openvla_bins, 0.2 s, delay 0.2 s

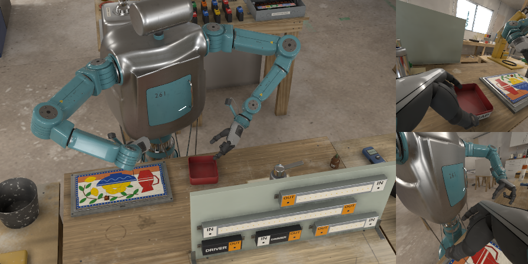R -243 55 1772, -47 13 87, 80 -37 48, 50, tips 15 3 125, 15 92 125, 6 43 74. L 64 67 1863, -75 54 37, -11 -66 74, 50, tips 15 -2 124, 15 -91 125, 6 -43 74. Base. Camera 1381, -1 -75 -67

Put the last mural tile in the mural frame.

117 132 128 130 150 147 133 128 128 128 128 128 128 128 128 128 128 128 128 128 128 128 134 128 128 128 128 128 128 128 128 128 128 128 128
